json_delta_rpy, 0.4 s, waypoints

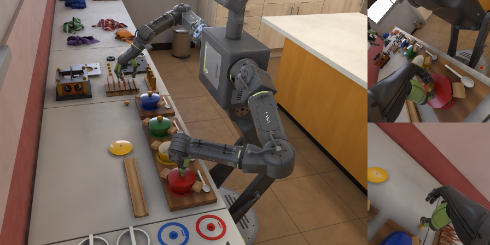R 385 -338 223, -1 0 -100, 100 7 -1, 45, tips 15 17 124, 24 77 125, 6 77 125, -10 40 66, -22 39 60. L 289 246 109, 1 1 -100, 30 96 1, 21, tips 15 -28 124, 24 -64 125, 6 -65 125, -10 -43 56, -22 -41 51. Base. Camera 599 1097 936, -28 -78 -56, -95 31 4

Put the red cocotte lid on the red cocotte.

{"right": {"position": {"x": -0.7, "y": -26.7, "z": -32.9}, "rotation": {"roll": 0.4, "pitch": -0.3, "yaw": 22.0}, "grip": 0.48, "thumb": {"thumb_x": 0.1, "thumb_y": -0.8, "thumb_z": 0.0}, "index": {"index_x": 0.0, "index_y": 0.6, "index_z": 0.0}, "middle": {"middle_x": 0.0, "middle_y": 0.5, "middle_z": 0.0}, "ring": {"ring_x": -0.1, "ring_y": -0.1, "ring_z": 0.0}, "little": {"little_x": 0.3, "little_y": 0.0, "little_z": 0.0}}, "left": {"position": {"x": 0.2, "y": -0.2, "z": 0.0}, "grip": 0.44, "thumb": {"thumb_x": 0.0, "thumb_y": 11.6, "thumb_z": 0.1}, "index": {"index_x": 0.1, "index_y": -12.1, "index_z": 0.1}, "middle": {"middle_x": 0.0, "middle_y": -12.0, "middle_z": 0.0}, "ring": {"ring_x": 0.0, "ring_y": 1.0, "ring_z": 2.0}, "little": {"little_x": 0.0, "little_y": 1.0, "little_z": 4.0}}, "base": {"forward": -0.1, "left": 0.0, "turn_left": 0.0}}
